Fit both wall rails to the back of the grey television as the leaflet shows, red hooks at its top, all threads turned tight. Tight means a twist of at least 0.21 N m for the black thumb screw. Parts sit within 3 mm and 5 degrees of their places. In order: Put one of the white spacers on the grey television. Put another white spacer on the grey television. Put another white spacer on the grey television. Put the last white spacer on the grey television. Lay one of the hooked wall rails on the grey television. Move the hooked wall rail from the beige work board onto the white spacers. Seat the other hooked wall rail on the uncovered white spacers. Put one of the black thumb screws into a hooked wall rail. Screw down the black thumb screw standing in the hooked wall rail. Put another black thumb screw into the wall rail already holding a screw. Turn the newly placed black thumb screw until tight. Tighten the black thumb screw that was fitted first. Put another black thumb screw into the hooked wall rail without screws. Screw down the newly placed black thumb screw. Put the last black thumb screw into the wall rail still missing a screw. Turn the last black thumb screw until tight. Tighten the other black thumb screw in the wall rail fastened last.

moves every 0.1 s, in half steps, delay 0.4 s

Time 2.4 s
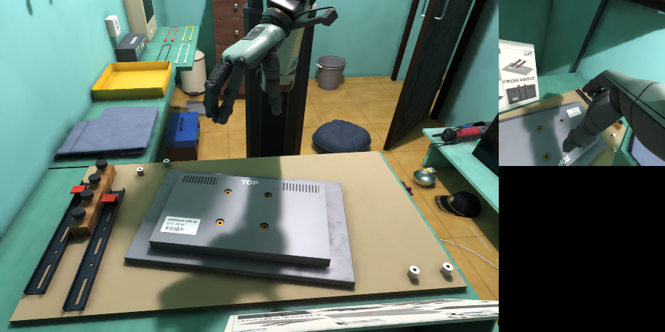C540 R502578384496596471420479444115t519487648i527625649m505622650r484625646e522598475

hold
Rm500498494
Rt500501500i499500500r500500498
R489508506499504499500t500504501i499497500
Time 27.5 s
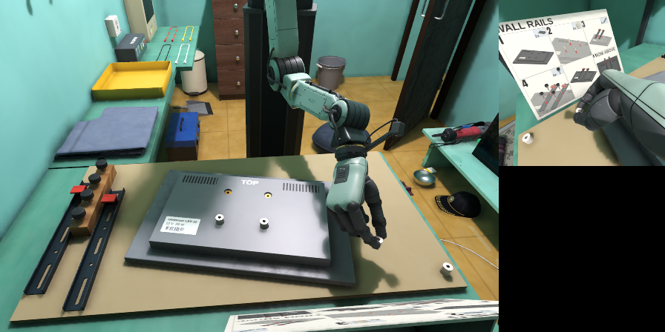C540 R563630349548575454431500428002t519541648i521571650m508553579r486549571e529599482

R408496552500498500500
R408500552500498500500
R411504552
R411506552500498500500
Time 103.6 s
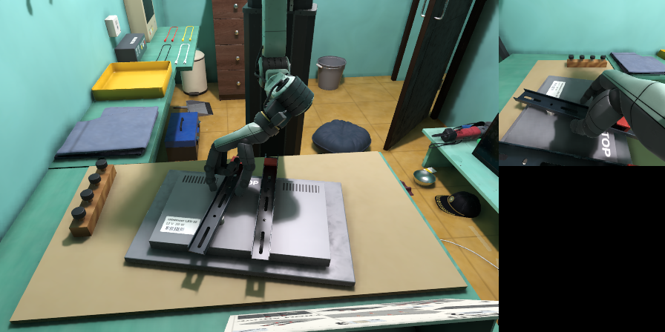C540 R487629385485585449404500528028t520524648i520588650m508553589r487548579e521602493

Rt500503500i501495500
Rt500503501i500500499
Rt500501500i500498499
Rt501505499i501493499m500500499r500500499
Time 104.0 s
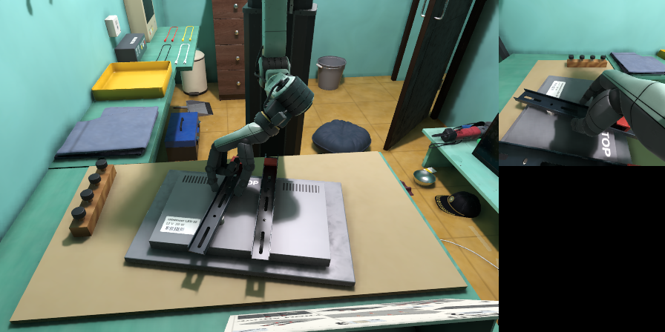C540 R487629385485585449404500528021t520528648i520583650m508553589r487548579e521602493

Rt501508498i502488498m500500496r500500496
Rt501510498i502488498
Rt501512497i501488497m500500496r500500496
Rm500500496r500500497
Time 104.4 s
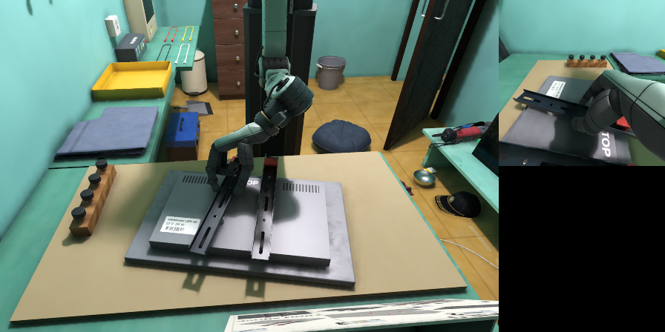C540 R487629385485585449404500528019t519529649i520582650m508553589r487548579e521602493

Rm500500496r500500497
Rm500500496r500501497
hold
Rm500500496r500501497
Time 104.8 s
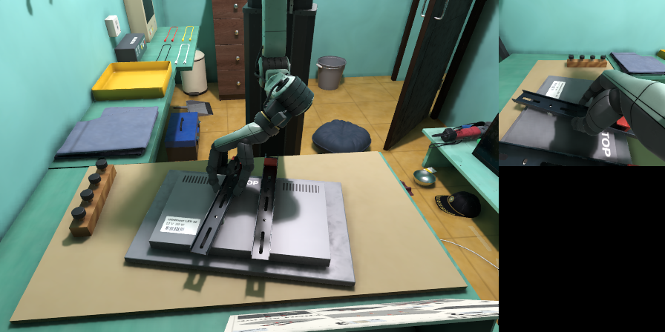C540 R487629385485585449404500528018t519529649i521579650m508553585r487548575e521602493

R499500501500498500500
R499500501500494500500m500501497r500501497
R500500503500492500500
R499500504500490500500
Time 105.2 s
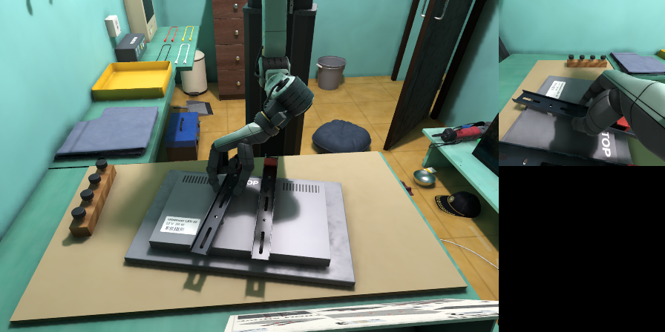C540 R487629385485585449404500528018t519529648i520579650m509553580r487549571e521602492

R497498503500490500500t501512498r499502499
R497498503500490500500
R497500503500490500500
R497500503500492500500
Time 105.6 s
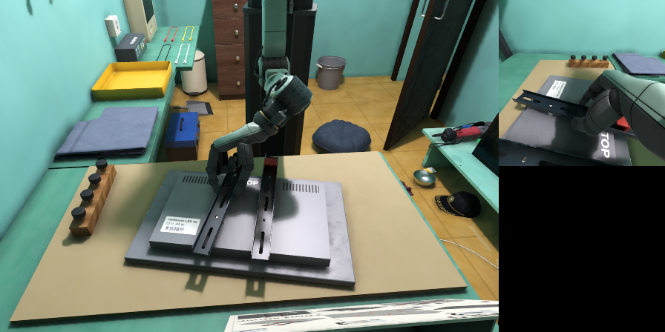C540 R487629385487585448403500525018t519529648i520579650m509554576r487550568e521603494

R499500501500494500500
R499500501500494500500
hold
hold
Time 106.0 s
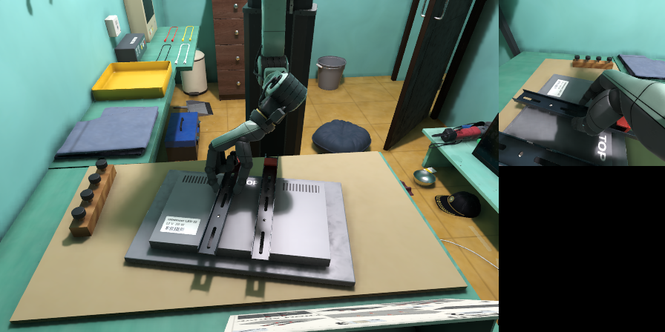C540 R487629385491585448401500517018t519529649i520579650m509554576r486552567e521603497

hold
hold
R499500499
hold
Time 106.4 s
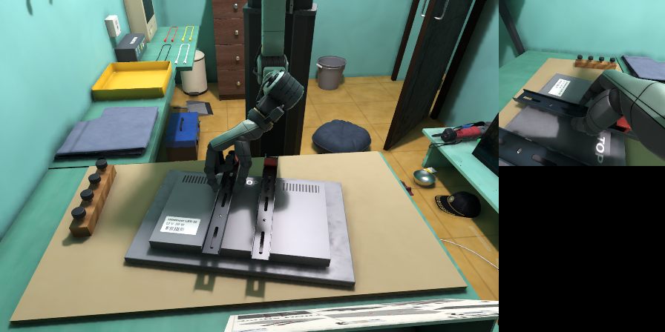C540 R487629386493585448401500513018t520529649i520579650m509554576r486552567e520603499

Rt500509498i501492498
Rt500503500i500497500
Rt500499500i500501500
hold
R501500499t500499500i500501500
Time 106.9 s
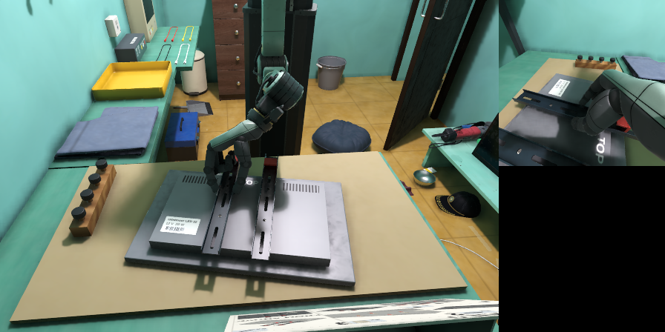C540 R487629386493585448401500513019t519528649i520580650m509554576r486552567e520603499

Ri500501500
R500500500t500497500i499503500
Rt500495500i499508500m500499504r500498503
Rt500496500i499507500m500498508r500499506
Rt500499500i500504500m500498509r500499506
Rm499500507r501499507
Rm499501505r501499506
Rm500500503r500498505
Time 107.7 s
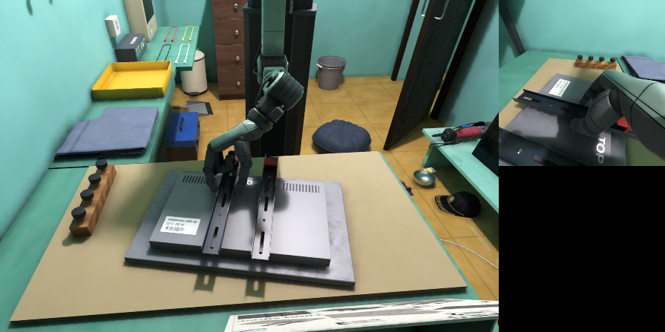C540 R487629386493585448401500513025t519525649i520585650m509554577r486552568e520603499

Rm500500502r500499503
hold
hold
R500492500
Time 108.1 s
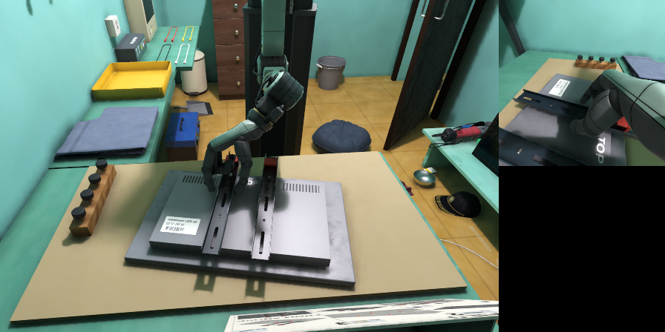C540 R487629386493585448401500513028t519523649i520589650m508552587r487550577e520603499

R500484500
R500476500
R500472500
R500472500
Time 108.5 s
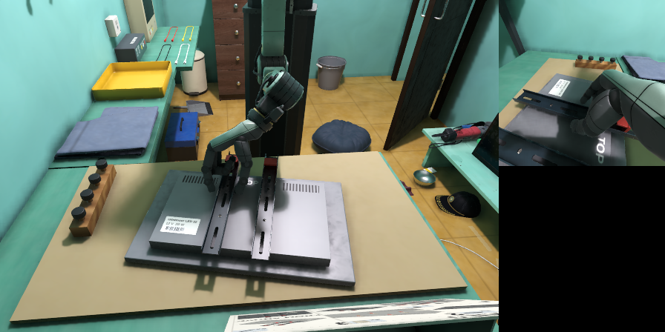C540 R487629386493585448401500513028t519524649i520589650m508552589r487549580e520603499

R500474500
R500480500
R500488500
R500494500
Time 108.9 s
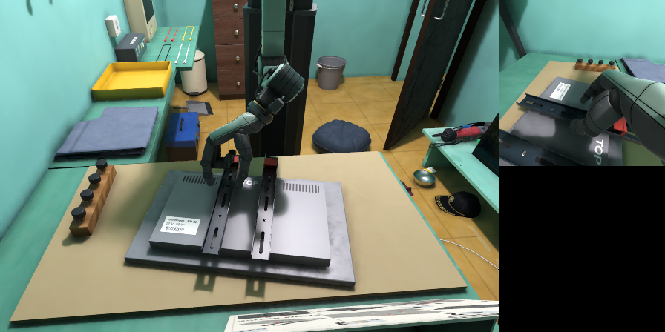C540 R487624386493585448401500513028t519524649i520589650m508552589r487549580e520603498

hold
hold
hold
Rt500496501i501505501m500500506
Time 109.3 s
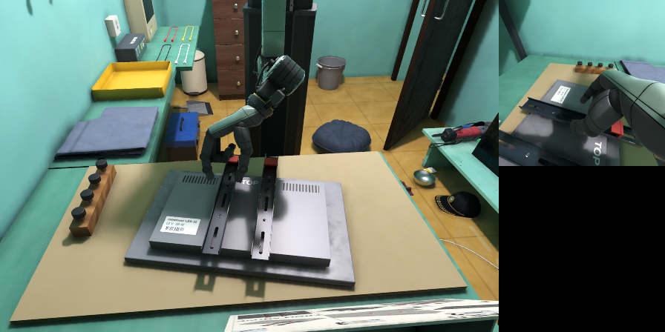C540 R487620386493585448401500513028t519524649i520589650m508552589r487549580e520603496

Rt500485502i502514502m499506526
Rt500474501i506526501m498532551
Rt501471498i507528498m499559551
Rt501479497i507518497m500559530
Ri505509498m503541508
Rt500496499m502520500
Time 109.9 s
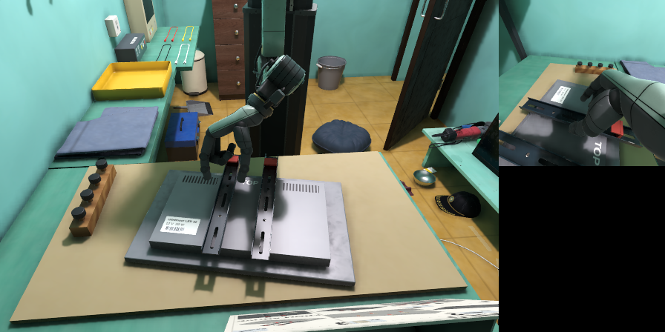C540 R487620386493585448401500513045t519513651i521600652m507554608r487549580e520603496

hold
R497500497t500501500i501499500m500498499
R480500495503492500500t500505501i501496500m500493499
R460500494507482498500t500508501i501494500m500490500
